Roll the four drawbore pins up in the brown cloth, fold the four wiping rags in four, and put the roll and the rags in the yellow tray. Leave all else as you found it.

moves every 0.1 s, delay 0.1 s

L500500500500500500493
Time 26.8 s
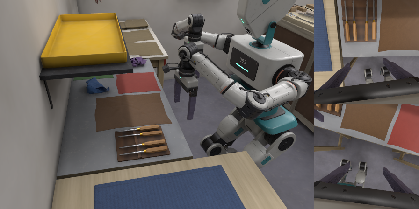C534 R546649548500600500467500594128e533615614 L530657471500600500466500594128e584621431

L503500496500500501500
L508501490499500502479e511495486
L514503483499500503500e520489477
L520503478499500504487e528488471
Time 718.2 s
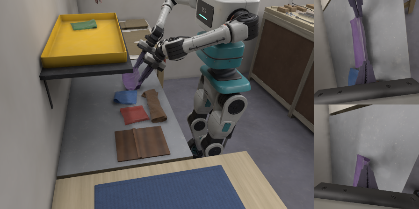C534 R466680620448582476581556518002e525584695 L476681575443582498581556518002e521601505

R513515502 L513515503
R510512501498500501500e512515504 L510512502501501501500
R507509502e517518506 L506509501
R504505504500500500500e512511504 L504505500500500500500
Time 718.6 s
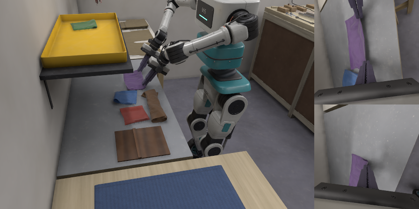C534 R471686621448581473580557517002e529589697 L481686576442581499580557518002e523606507

L501501500
hold
hold
R498499500500500500510 L498499500500500500510
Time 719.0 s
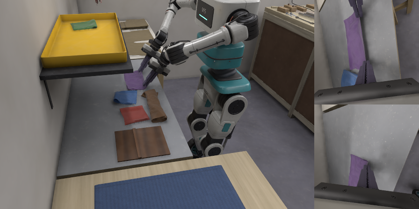C534 R472687622448581473580557517002e532592698 L482687576442582499580557518002e523606507

R497499499 L496498499
R497499499 L496498499
R498498499500500500515 L498499499500500500511
L499499500
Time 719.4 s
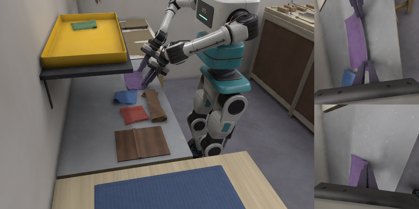C534 R471687621448581473580557517012e532592698 L480686576442582499580557518017e523606506

R500499500 L500499500
R504499501500500498500 L504499501500500498500
R508500502501500496500 L509500502501500496500
R513500503502500495500 L513500503501500495500
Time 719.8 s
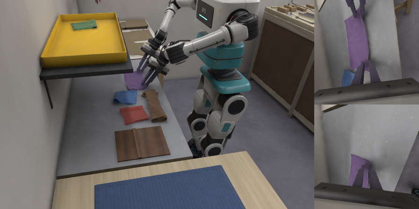C534 R472686622450582473582555517017e532592698 L481686576444583499581555518017e523606506

R515500503501500494500 L515500503501500494503
R513498503501500494500 L513499503501500493500
R510496502503500493504 L510497502501500492504e498494498
R508490502504501491500 L508491502501499491500
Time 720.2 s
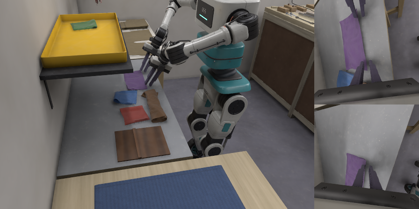C534 R478685623457587476586548518017e533590699 L487686578452588500586547519021e523606505

R506485501504500491507 L507485502501499491500
R505486500504497492500 L505484501501500491500
R503491499505493495505 L504486499501500492503
R501494497506488498500 L504487494501500494500
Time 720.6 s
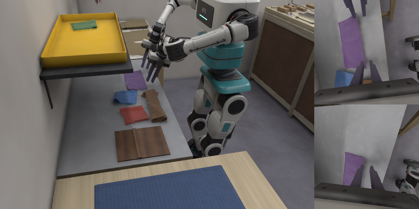C534 R480680623469593480590535524029e532587698 L490680578464593502592535520024e522602504

R500496495506484499504 L505487490501500495500
R500497493506482500500 L506488486501500495500
R500497492506482500505 L506489483500500495503
R499497491506482500500 L506489480500500495500
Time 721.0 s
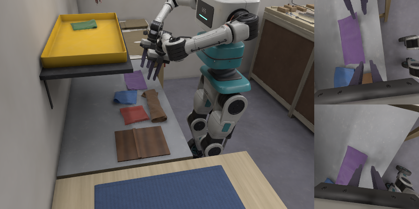C534 R480678621474595482584532545033e529588697 L492675574471596503594528520024e521599499

R498498490505482501505e487498492 L507489477501500495500
R499498489505482501500 L507490476501499496500
R499498489506482500504 L507491476500500496500
R499499489506483500500 L507492476500500495500e506490478
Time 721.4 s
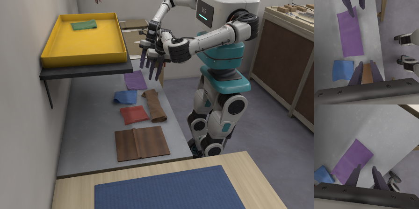C534 R480677616478596484565527571047e523587693 L495670563478597504595521521027e523596488

R498500489506483501505 L507492476500500495504
R499500489505483500500 L507494477500500495500
R499500490505483500504 L507495479501500496500
R498501490505483501500 L507495481501500496500
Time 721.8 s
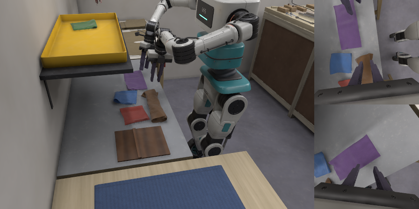C534 R479677612482597486544520588056e517588688 L498666553485599505597514521027e527593479

R499502490505484501505 L506495481500500496506
R499503490505484500500 L506495481500500496500
R498503490505484500505 L506496480500499497507
R498504489505484501500 L506497480500500497500
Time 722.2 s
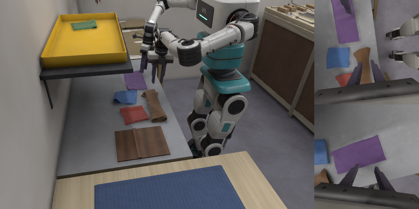C534 R479678607484598490520513597066e512589683 L501664545490599506597509521034e531591471

R498505489505485501504 L507497480501500496500
R498506489505485500500 L506497480501500496500
R498506489505484500505 L506497480500500497500
R498506488505484501500 L506498480500500497503
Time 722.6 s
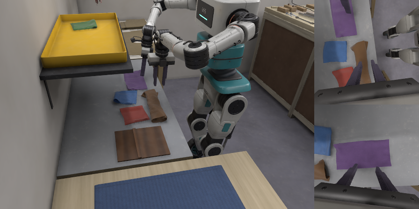C534 R478680603485599493499507600070e506590676 L504663537495600507598504521034e536590463

R498506489505485501500 L506499481501500497500
R498504493503491500500 L504500488
L502500497500500499500
R500500501500500500500
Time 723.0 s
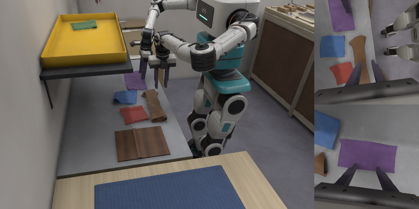C534 R477682599486599497479500598075e502591670 L506662529498600508598500521037e542589457

hold
R500501500
R498506499e498499497
R496511499500499500500
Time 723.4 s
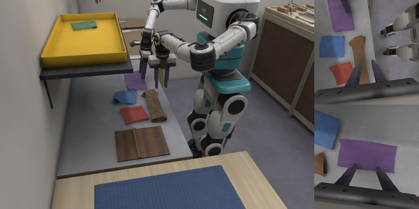C534 R477683599486599497479500598075e502591670 L506662530498600508598500521037e541589458

R496511499
R498509499500499500500
R498507500
R499506500
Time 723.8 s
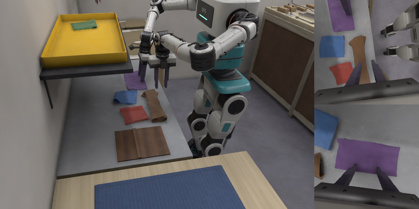C534 R475687598486599497478500597075e501592668 L506662530498600508598500521037e541589458

R500504500
R500503500
hold
hold
R499501500500500500490
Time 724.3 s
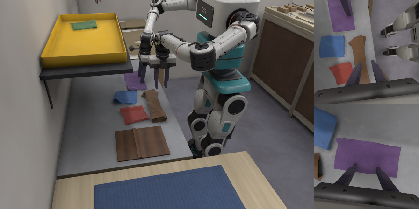C534 R475689598486599497478500597075e501593668 L506662530498600508598500521037e541589458

R500501500500500500490
R500501500500500500490
hold
R500501500500500500490
R500501500500500500490
R500501500500500500490
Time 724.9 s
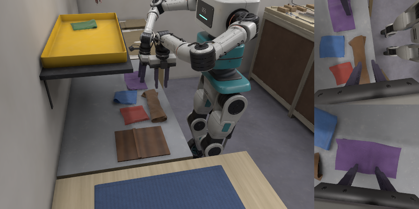C534 R475689598486599497478500597065e501593668 L506662530498600508598500521037e541589458

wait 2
R500501501500500500504
R500501501500500500494
R500501500
hold
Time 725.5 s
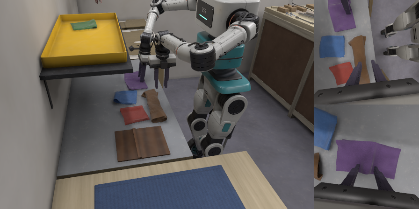C534 R475689598486599497477500597056e501593668 L506662530498600508598500521037e541589458

hold
hold
hold
R500501500500500500491
hold
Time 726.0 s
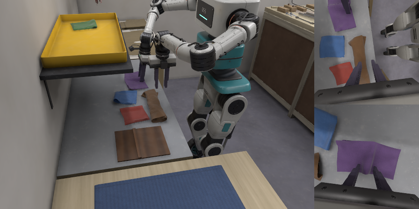C534 R475689598486599497478500597050e501593668 L506662530498600508598500521037e541589458

R500501500500500500503
hold
R500501500500500500493
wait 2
R500501500500500500490
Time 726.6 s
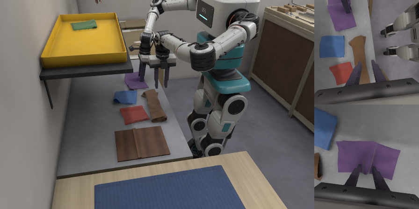C534 R475689598486599497478500597044e501593668 L506662530498600508598500521037e541589458

hold
hold
R500501501500500500492
hold
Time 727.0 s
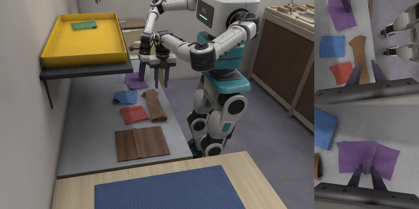C534 R475689598486599497477500597034e501593668 L506662530498600508598500521037e541589458

R500501500
hold
R500501500500500500492
hold
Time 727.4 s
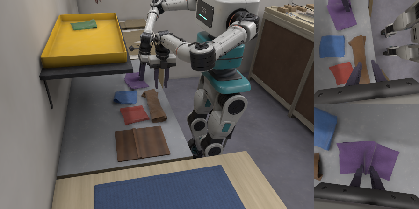C534 R475689598486599497477500597019e501593668 L506662530498600508598500521037e541589458

hold
hold
R500501500500500500492
hold
hold
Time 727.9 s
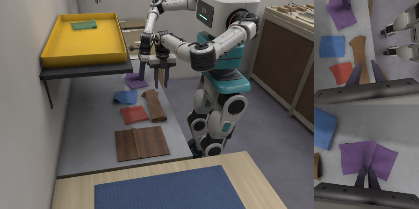C534 R475689598486599497477500597011e501593668 L506662530498600508598500521037e541589458

hold
R500497500500500500505
R500493500500500500518
R499492500
R498495500500500499533
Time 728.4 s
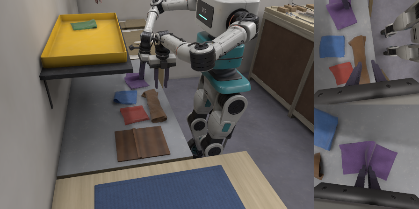C534 R475687598486599497477500597010e501592668 L506662530498600508598500521037e541589458

R496497499
R494498498500501499506
R493499498501502498500
R491500498
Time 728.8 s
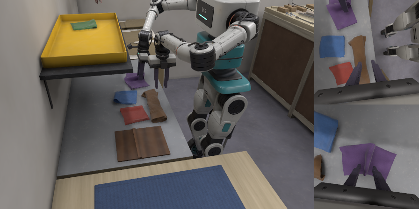C534 R474686598487599497478500598046e501591668 L506662530498600508598500521037e541589458

R489501497500501498500
R488501497500501498500
R488502498500501498500
R489502498500500498500
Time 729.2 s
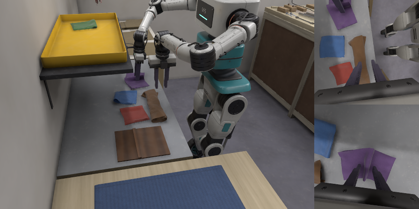C534 R468686597491600498480500598046e499592664 L506662530498600508598500521037e541589458

R493502498
R496502499501501499500
R498503500
R499504500500500500500
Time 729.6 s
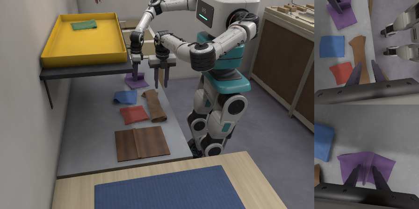C534 R466687596493600499481500598046e498592662 L506662530498600508598500521037e541589458

R499503500
hold
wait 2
R500500500500500500491
hold
